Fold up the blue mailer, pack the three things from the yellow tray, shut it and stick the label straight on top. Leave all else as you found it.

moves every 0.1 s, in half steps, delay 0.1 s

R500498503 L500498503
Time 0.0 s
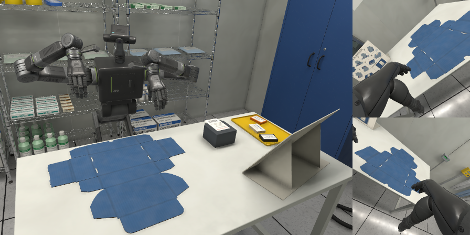C526 R398606529500600500541500409096t515488623i521606624m504606625r487607622l472604602e320597561 L478623544500600500459500591096t515512623i521394624m504394625r487393622l472396602e525604614

R501492504 L500494503
R500482506e504496496 L500482506e498480507
R501468507497500500500e507488496 L500468506497500500500e496462514
R500456508e509476498 L500454506e493448520
R500448506e507466502 L500448506e489442518
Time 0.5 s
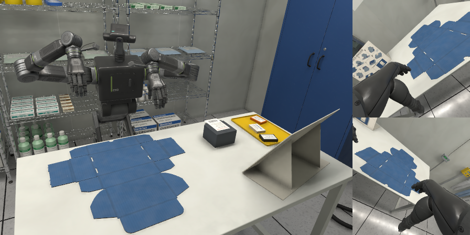C526 R398603529500600500541500409096t515488623i521606624m504606625r487607622l472604602e321596561 L478620544500600500459500591096t515512623i521394624m504394625r487393622l472396602e525600615

R500440503e510458502 L501438504e486436518
R501440501e510454505 L501440504e486436518
R503446503e505456506 L501448501e489442515
R501458501e503462506 L501460501e492454512
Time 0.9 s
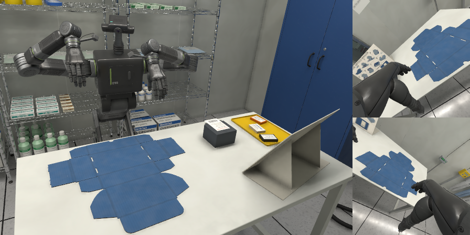C526 R398593530500600499541499409096t515488623i521606624m504606625r487607622l472604602e323588561 L478609545500600499459501591096t515512623i521394624m504394625r487393622l472396602e523588619

R501458501e503462506 L501458501e491452511
R501454501e501458507 L501454501e492450512
R501452504e501456507 L501454504e491448511
R501452504e501456507 L501454504e491448511
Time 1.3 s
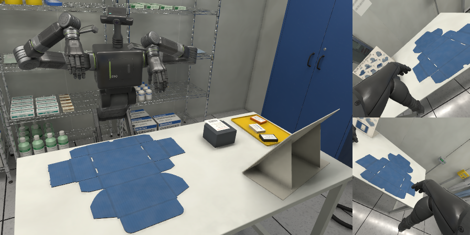C526 R398584530500600499541499409096t515488623i521606624m504606625r487607622l472604602e323580563 L478600545500600499459501591096t515512623i521394624m504394625r487393622l472396602e521578621

R503452503e503456506 L501452501e491446511
R501450501e503454506 L503450500e490446509
R503452500e503456506 L501454501e491450508
R501458501e504462504 L503458503500500500500e493454507
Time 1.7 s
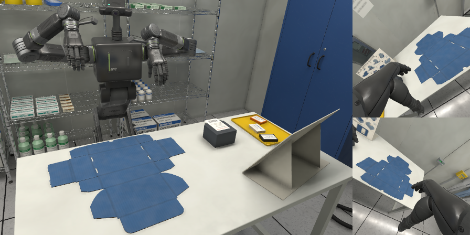C526 R398575530500600499541499409096t515488623i521606624m504606625r487607622l472604602e324571564 L478592545500600499459501591096t515512623i521394624m504394625r487393622l472396602e519568624

R503464503500500500500e504468502 L503464503e494460505
R501458501e503464503 L501458501e494456505
R501456501e503458503 L501456501e494454505
R501454501500500500500e503456503 L501454501e494450505
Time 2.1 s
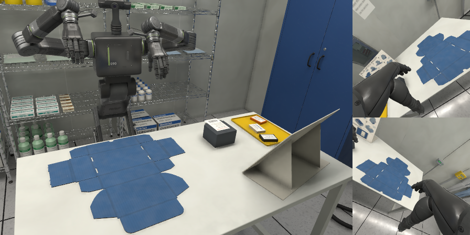C526 R398567529500600500541499409096t515488623i521606624m504606625r487607622l472604602e325564564 L478584544500600500459501591096t515512623i521394624m504394625r487393622l472396602e518559625

R503454503e504458502 L503456503e494450505
R501458501e506464500 L501460501e496454504
R501470501e500470500 L503470503e498462504
R501482501 L501482501501500501500e499474501
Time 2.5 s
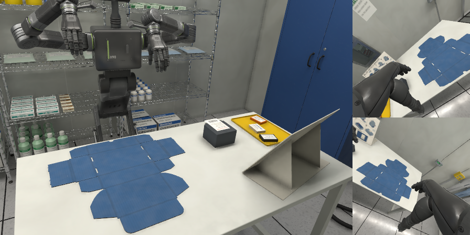C526 R398559529500600500541500409096t515488623i521606624m504606625r487607622l472604602e325556565 L478576544500600500459500591096t515512623i521394624m504394625r487393622l472396602e517549626

hold
hold
R501496504 L501496504
R501494504500500500500
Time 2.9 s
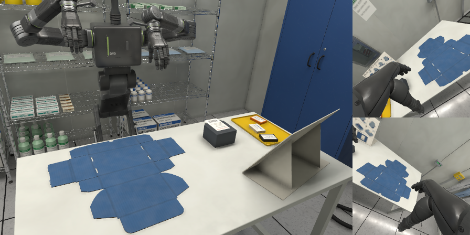C526 R398557529500600500541500409096t515488623i521606624m504606625r487607622l472604602e325553565 L478574544500600501459499591096t515512623i521394624m504394625r487393622l472396602e517546626

hold
hold
B504496501
B512489502
